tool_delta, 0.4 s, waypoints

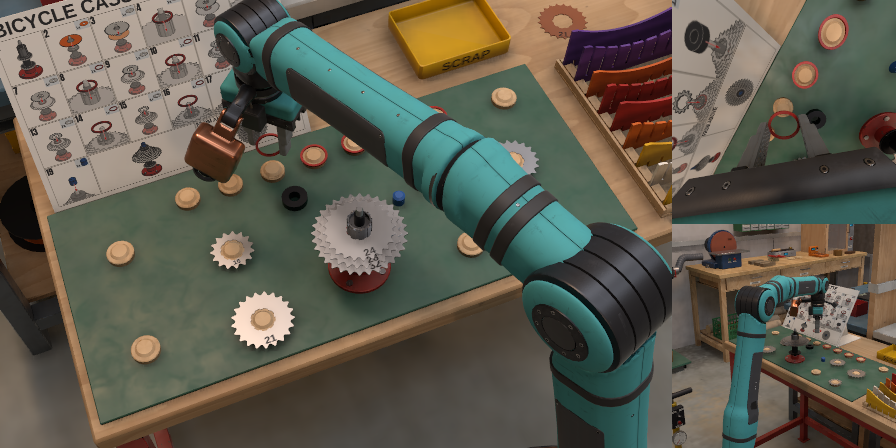R -123 1059 833, 0 100 0, 92 0 -40, 41. Camera 1143, -2 84 54, 100 2 0

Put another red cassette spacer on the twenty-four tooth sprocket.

R476543410500500500490
